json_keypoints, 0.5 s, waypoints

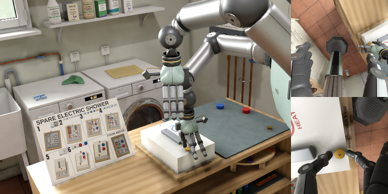R 423 -289 118, 1 0 -100, -47 88 0, 32, tips 0 -25 145, 23 100 131, 0 24 146, -23 100 132. L 483 -29 439, 0 0 -100, 0 -100 0, 126, tips 0 76 145, 23 -74 147, 0 -74 147, -23 -74 147. Base. Camera 494 999 903, 7 -92 -38, -100 -5 -6
{"right": {"points": [422.1, -289.7, 238.2, 434.8, -312.1, 118.2, 410.7, -266.4, 118.3], "thumb": [0.0, -25.5, 144.7], "index": [23.0, 100.0, 131.5], "middle": [0.0, 23.9, 146.4], "ring": [-23.0, 100.0, 131.5]}, "left": {"points": [483.4, -29.3, 559.3, 483.1, -102.1, 439.2, 483.1, 44.0, 439.5], "thumb": [0.0, 75.7, 144.9], "index": [23.0, -74.1, 146.5], "middle": [0.0, -74.1, 146.5], "ring": [-23.0, -74.1, 146.5]}, "base": [0.0, 0.0, 0.000]}

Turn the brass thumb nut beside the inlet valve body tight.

{"right": {"points": [421.3, -289.3, 237.7, 435.9, -302.4, 117.8, 409.1, -275.0, 117.6], "thumb": [0.0, -18.6, 144.7], "index": [23.0, 102.5, 129.0], "middle": [0.0, 15.7, 146.5], "ring": [-23.0, 103.0, 129.5]}, "left": {"points": [483.5, -29.2, 559.8, 483.4, -102.2, 439.7, 483.4, 43.9, 439.9]}, "base": [0.0, 0.2, 0.000]}
